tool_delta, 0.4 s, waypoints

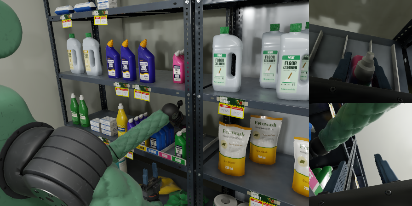R -57 643 1059, 0 -100 0, -63 0 -77, 55. L 164 547 1323, 52 63 57, 74 0 -68, 36. Base. Camera 642, -2 29 96, 100 6 0

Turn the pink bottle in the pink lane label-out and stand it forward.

R500500499500500500500 L502500499500499500490 B499500500
